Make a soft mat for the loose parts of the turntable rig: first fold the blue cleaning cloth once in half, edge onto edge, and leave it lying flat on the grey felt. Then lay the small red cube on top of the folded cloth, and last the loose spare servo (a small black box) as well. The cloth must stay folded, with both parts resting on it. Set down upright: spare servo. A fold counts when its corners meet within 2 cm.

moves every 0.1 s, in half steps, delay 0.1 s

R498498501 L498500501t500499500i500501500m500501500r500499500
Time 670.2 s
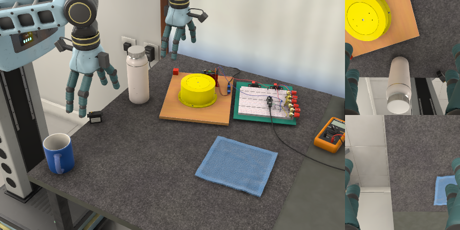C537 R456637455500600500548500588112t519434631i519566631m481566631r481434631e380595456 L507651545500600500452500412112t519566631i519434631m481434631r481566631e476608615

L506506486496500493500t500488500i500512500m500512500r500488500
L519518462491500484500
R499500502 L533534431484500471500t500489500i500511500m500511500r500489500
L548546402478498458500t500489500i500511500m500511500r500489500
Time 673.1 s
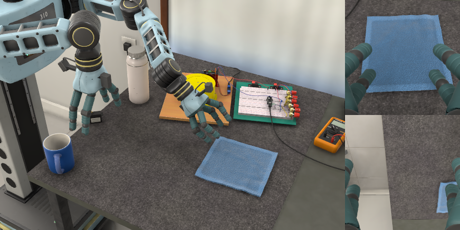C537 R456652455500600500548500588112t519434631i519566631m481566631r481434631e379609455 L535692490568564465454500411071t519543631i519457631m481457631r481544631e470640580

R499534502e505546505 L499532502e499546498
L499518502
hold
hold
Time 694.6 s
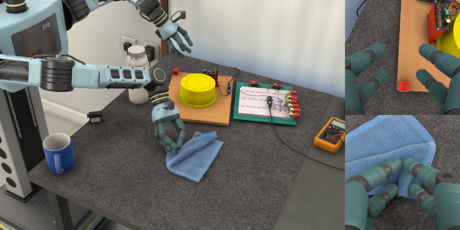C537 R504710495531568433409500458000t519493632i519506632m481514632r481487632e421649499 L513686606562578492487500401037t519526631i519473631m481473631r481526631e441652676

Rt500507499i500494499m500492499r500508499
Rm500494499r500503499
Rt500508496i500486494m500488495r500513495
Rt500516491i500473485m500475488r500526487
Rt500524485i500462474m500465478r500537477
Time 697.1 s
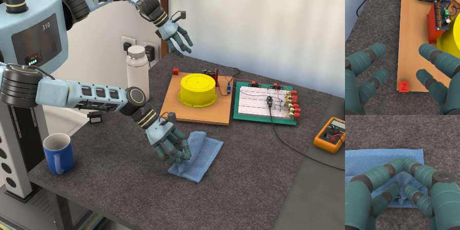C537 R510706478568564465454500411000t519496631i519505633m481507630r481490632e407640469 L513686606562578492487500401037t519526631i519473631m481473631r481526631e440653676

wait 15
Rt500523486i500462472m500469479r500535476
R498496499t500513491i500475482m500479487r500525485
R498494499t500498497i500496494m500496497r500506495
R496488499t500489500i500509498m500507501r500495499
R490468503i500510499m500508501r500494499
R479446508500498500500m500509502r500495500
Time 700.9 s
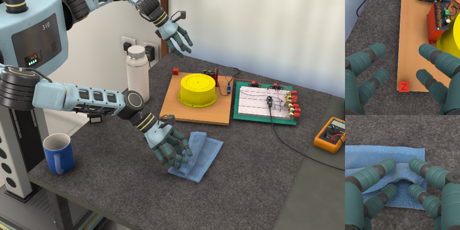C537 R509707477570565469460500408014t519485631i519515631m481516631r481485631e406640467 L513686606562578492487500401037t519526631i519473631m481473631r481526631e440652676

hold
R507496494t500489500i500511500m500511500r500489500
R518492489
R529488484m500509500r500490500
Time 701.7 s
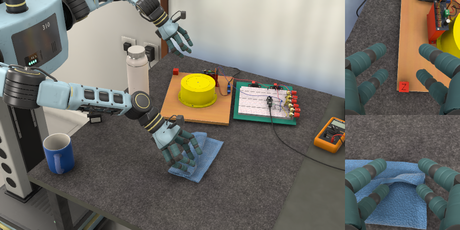C537 R517705473570565470461499408036t519474631i519526631m481526631r481474631e409642471 L513686606562578492487500401037t519526631i519473631m481473631r481526631e440652676

R515444494
R489436520
R466442551e489448497
R447460579e486452495
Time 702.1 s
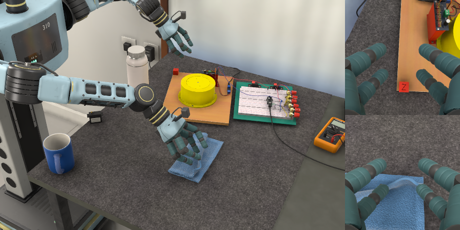C537 R517696476570565470461500408036t519474631i519526631m481526631r481474631e408637471 L513686606562578492487500401037t519526631i519473631m481473631r481526631e440653676

R442474590e490458501
R445486581
R457490563
R473496536
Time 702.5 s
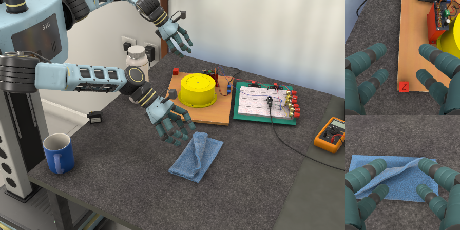C537 R509692489570564470461500408036t519474631i519526631m481526631r481474631e407631471 L513686606562578492487500401037t519526631i519473631m481473631r481526631e440652676

hold
hold
hold
hold
R499530498
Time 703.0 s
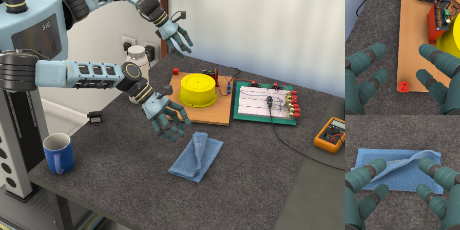C537 R507692492570565470461500408036t519474631i519526631m481526631r481474631e407630471 L513686606562578492487500401037t519526631i519473631m481473631r481526631e440652676

R505558495
R510578491
R516574489
R525554485
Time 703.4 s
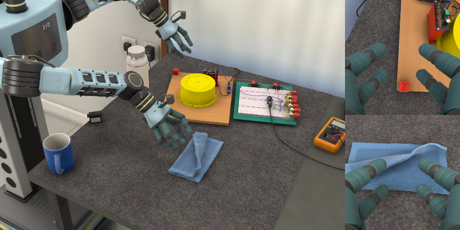C537 R509703490570565470460499408036t519474631i519526631m481526631r481474631e409637472 L513686606562578492487500401037t519526631i519473631m481473631r481526631e440652676

R535532484
R544512480
R548502479
R548496477
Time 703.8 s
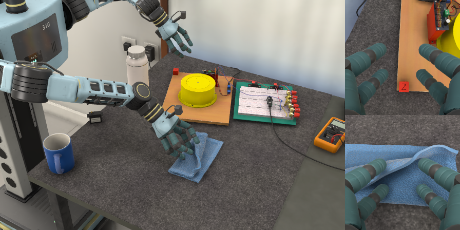C537 R516707487570565470460499408036t519474631i519526631m481526631r481474631e413642476 L513686606562578492487500401037t519526631i519473631m481473631r481526631e440652676

R548492477
R549490476
R546484477
R534460480
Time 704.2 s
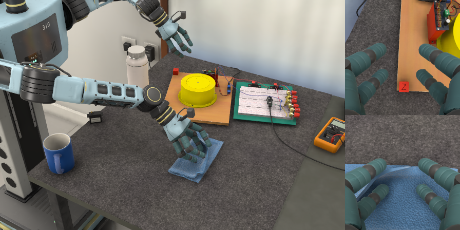C537 R525706483570565470460499408036t519474631i519526631m481526631r481474631e416646482 L513686606562578492487500401037t519526631i519473631m481473631r481526631e440652676

R513436480
R474428466
R441438450e453438426
R427456445e445442422
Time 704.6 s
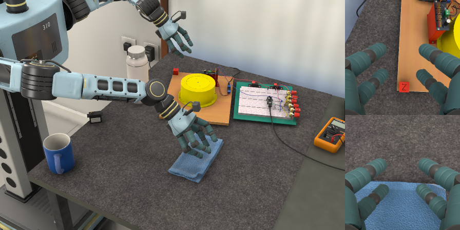C537 R524696478570564470461500408036t519474631i519526631m481526631r481474631e413640477 L513686606562578492487500401037t519526631i519473631m481473631r481526631e440652676

R435470451
R457482470
R477492485
hold
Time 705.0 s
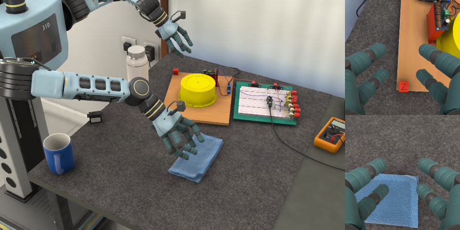C537 R515692472570564470461500408036t519474631i519526631m481526631r481474631e406634468 L513686606562578492487500401037t519526631i519473631m481473631r481526631e440653676

hold
hold
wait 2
R515518494
R532536489
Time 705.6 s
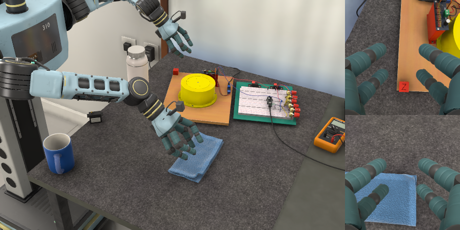C537 R515692472570565470461500408036t519474631i519526631m481526631r481474631e406635469 L513686606562578492487500401037t519526631i519473631m481473631r481526631e440653676

R546556485
R544562486
R530560490
R517550493
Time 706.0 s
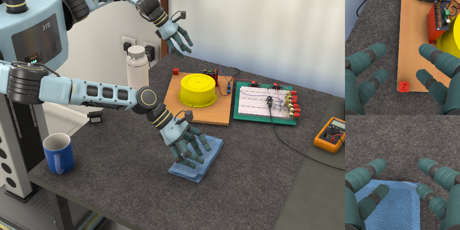C537 R523701470570565470461500408036t519474631i519526631m481526631r481474631e412644475 L514686606562578492487500401037t519526631i519473631m481473631r481526631e440653676

R507542494
R501536496
R497526497
R498512499
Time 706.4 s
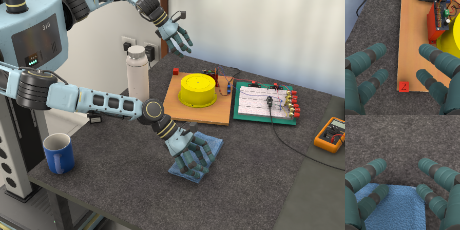C537 R525709469570565470461500408036t519474631i519526631m481526631r481474631e414649477 L513686606562578492487500401037t519526631i519473631m481473631r481526631e440653676

hold
hold
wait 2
Rm500501500
hold
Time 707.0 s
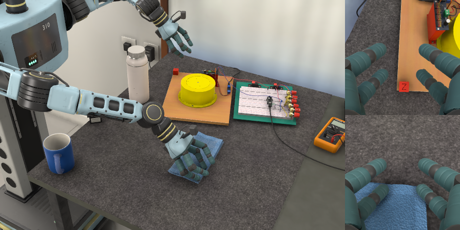C537 R525709469570565470461500408036t519474631i519526631m481526631r481474631e414649477 L513686606562578492487500401037t519526631i519473631m481473631r481526631e440653676

hold
R498502499
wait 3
R498498501 L498494499
R498486501e501488504 L498484499e502484499
R498468499e501470502 L498466499e502468499
R496448499e500454500 L498448499e502454499
R496436499e500444500 L496436501e504446499
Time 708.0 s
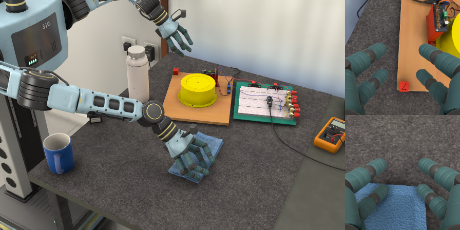C537 R525707469570565470461500408036t519474631i519526631m481526631r481474631e414645477 L514683606562578492487500401037t519526631i519473631m481473631r481526631e441649676

R496442501e501450502 L496444501e502450499
R498452499e501458504 L498454501e503456497
R498456501e501460504 L499456498e504456499
R498452499e501456502 L499450498e504452499
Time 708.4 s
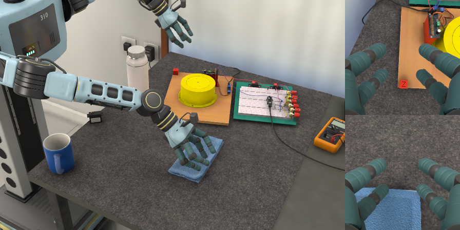C537 R525697469570565470461500408036t519474631i519526631m481527631r481474631e414636477 L513674606562578492487500401037t519526631i519473631m481473631r481526631e441641676

R496454501e501458502 L496454499e502452499
R496456499e501460502 L496456499e502456499
R496458499e501464502 L496458499e502458499
R498458499e501462504 L498458501e502458499
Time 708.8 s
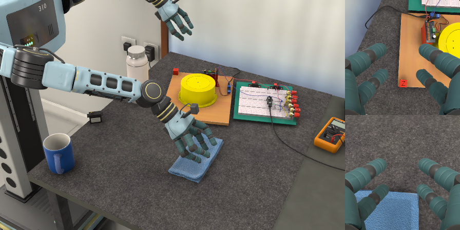C537 R525690469570565470461500408036t519474631i519526631m481527631r481474631e414629477 L513666606562578492487500401037t519526631i519473631m481473631r481526631e441633676

R498466499e503466503 L498466501e500460500
R496478499e504476505 Le500468500
R496490501
L498496499
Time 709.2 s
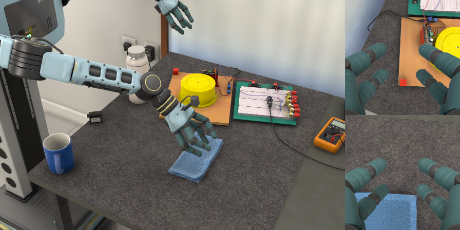C537 R525685469570565470461500408036t519474631i519526631m481527631r481474631e414624477 L513661606562578492487500401037t519526631i519473631m481473631r481526631e440628676

hold
hold
hold
R471500516500496500500t500499500i500501500m500501500r500499500 L493518498
R445502536501490502500 L489538499
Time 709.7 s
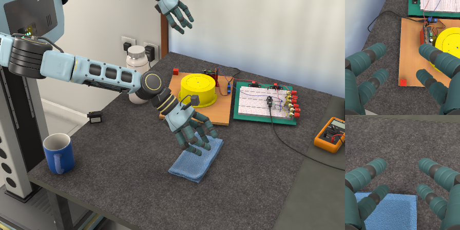C537 R525685469570565470461500408036t519474631i519526631m481527631r481474631e413623477 L514661606562578492487500401037t519526631i519473631m481473631r481526631e440628676

R411506560502484506500 L485558498501502502500
R387508579502480508500 L483562498
R371510591502476508500 L483566498501502502500
R366510594502474508500 L484564500501502502500
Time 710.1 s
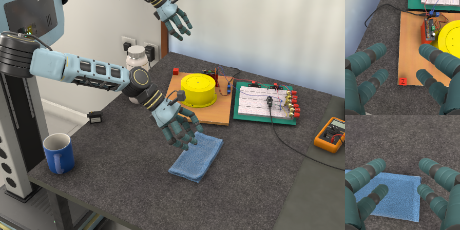C537 R510686479571566476469499405038t519473631i519527631m481527631r481473631e405616466 L512671606562578492487500401037t519526631i519473631m481473631r481526631e439628677

R364510595503474510500 L484566500
R364510595501474510500e459480463 L485564498501502502500
R365510597501474510500e466482474 L485566498501502502500e505498495
R365510597501474510500e474486480 L485564498e511496495
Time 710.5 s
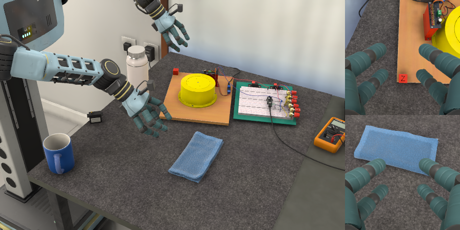C537 R488688496571570487484498401038t519473631i519527631m481527631r481473631e397613459 L509682606561579491486500401037t519526631i519473631m481473631r481526631e439628676

R365512597503474510500e479492485 L485558500501502502500e511496495
R365512597503474510500 L487548499e513494494
R364512595503474510500 L489530499e511494495
R366510594501474510500
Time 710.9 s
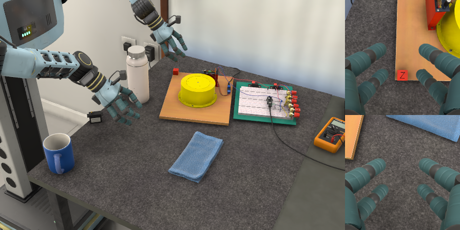C537 R466690513568573498499499400038t519473631i519527631m481527631r481473631e394612456 L508692606560580491485500401037t519526631i519473631m481473631r481526631e441627676

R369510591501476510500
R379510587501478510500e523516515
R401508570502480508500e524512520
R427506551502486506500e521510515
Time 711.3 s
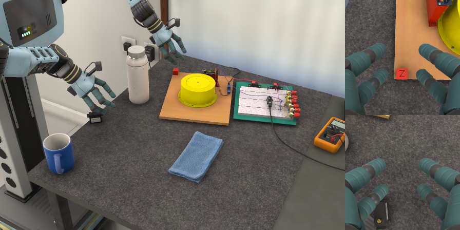C537 R445692528564576507512499401038t519473631i519527631m481527631r481473631e397614458 L507693606560580491485500401037t519526631i519473631m481473631r481526631e441627676

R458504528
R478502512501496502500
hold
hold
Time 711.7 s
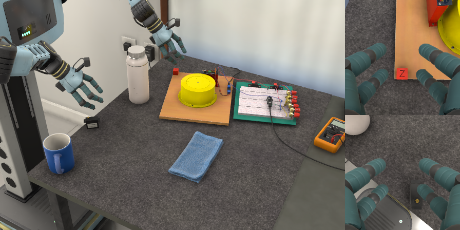C537 R438692533562577511517500401038t519473631i519527631m481527631r481473631e399615459 L507693606560580491485500401037t519526631i519473631m481473631r481526631e441627676

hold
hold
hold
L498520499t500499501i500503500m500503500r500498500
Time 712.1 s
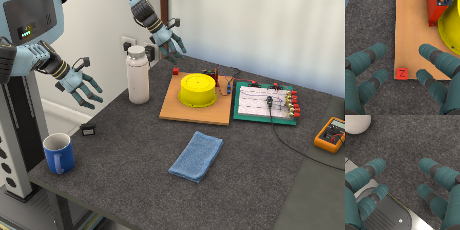C537 R438692533562578511517500402038t519473631i519527631m481527631r481473631e399615459 L507693606560580491485500401037t519526631i519473631m481473631r481526631e441627676

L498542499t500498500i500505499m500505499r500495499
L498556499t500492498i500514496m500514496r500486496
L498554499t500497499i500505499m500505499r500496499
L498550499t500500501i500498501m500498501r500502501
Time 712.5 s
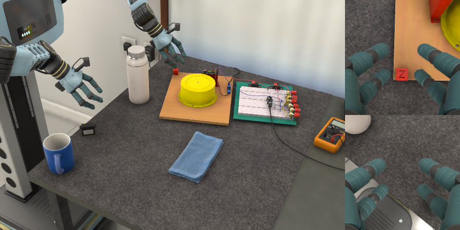C537 R438692533562578511517500402038t519473631i519527631m481527631r481473631e399615459 L507700606560580491485500401025t519522630i519481630m481481630r481519629e444626674

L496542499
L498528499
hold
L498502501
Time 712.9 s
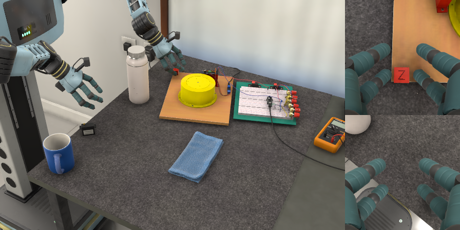C537 R438692533562578511517500402038t519473631i519527631m481527631r481473631e399615459 L507707605560580491484500401031t519524631i519477631m481477631r481523631e447626672

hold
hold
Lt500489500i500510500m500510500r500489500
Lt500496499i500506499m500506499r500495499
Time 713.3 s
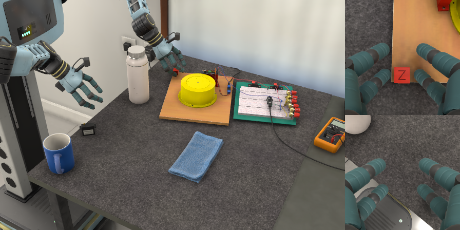C537 R438692533562578511517500402038t519473631i519527631m481527631r481473631e399615459 L507707606560580491485500401031t519524632i519477631m481477631r481523631e447626672

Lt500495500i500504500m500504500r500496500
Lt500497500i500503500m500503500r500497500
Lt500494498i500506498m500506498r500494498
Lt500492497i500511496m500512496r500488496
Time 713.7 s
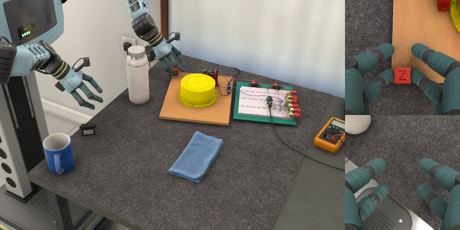C537 R438692533562578511517500402038t519473631i519527631m481527631r481473631e399615459 L507707606560580491485500401017t519516631i519483631m481483631r481517631e447626672

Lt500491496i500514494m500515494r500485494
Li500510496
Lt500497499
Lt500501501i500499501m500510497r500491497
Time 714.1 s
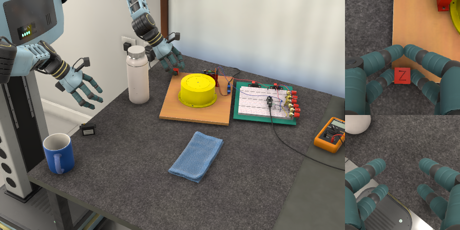C537 R438692533562578511517500402038t519473631i519527631m481527631r481473631e399615459 L507707606560580491485500401000t519508628i519495627m481484631r481516631e447626672

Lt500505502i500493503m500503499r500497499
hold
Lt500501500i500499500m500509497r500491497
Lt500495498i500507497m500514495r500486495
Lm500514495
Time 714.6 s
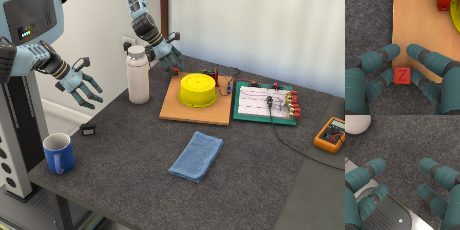C537 R438692533562578511517500402038t519473631i519527631m481527631r481473631e399615459 L507707606560580491485500401006t519512629i519490629m481484631r481516631e447626672

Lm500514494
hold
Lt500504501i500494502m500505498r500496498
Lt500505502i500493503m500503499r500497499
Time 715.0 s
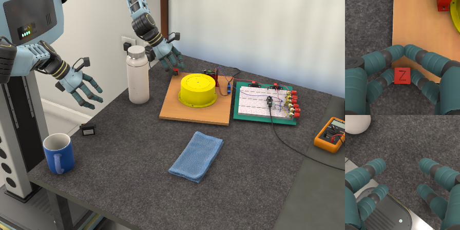C537 R438692533562578511517500402038t519473631i519527631m481527631r481473631e399615459 L507707606560580491485500401000t519508628i519495627m481485631r481516631e447626672

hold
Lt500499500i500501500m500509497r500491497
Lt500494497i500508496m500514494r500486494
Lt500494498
